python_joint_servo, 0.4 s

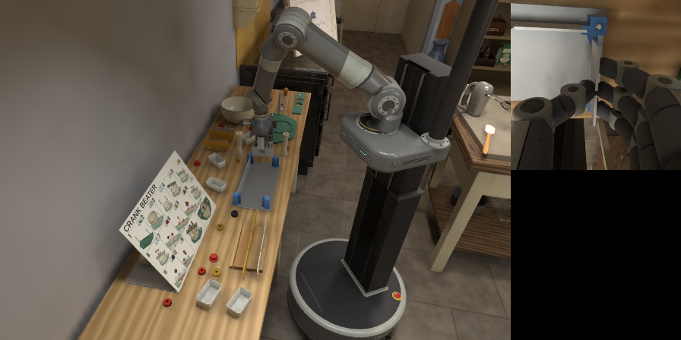R joints 21 52 -32 114 34 30 30, 347 -381 110, -11 -9 -99, -48 -87 13, 0, tips 0 -11 175, 30 9 177, 0 9 177, -30 9 177. Torso joints 930. Base. Camera 847 910 1036, -27 -75 -61, -94 33 1
arm.servo_j([0.358, 0.900, -0.566, 1.998, 0.597, 0.521, 0.532])
arm.gripper.move(0.000)
arm.move_thumb(0.000, -0.011, 0.175)
arm.move_index(0.030, 0.009, 0.177)
arm.move_middle(0.000, 0.009, 0.177)
arm.move_ring(-0.030, 0.009, 0.177)
torso.move(0.930)
base.move(0.000, 0.000, 0.000)

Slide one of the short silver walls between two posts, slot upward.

arm.servo_j([0.381, 0.884, -0.538, 2.019, 0.635, 0.468, 0.515])
arm.move_thumb(0.000, 0.008, 0.165)
arm.move_index(0.030, -0.002, 0.172)
arm.move_middle(0.000, -0.001, 0.173)
arm.move_ring(-0.030, -0.002, 0.172)
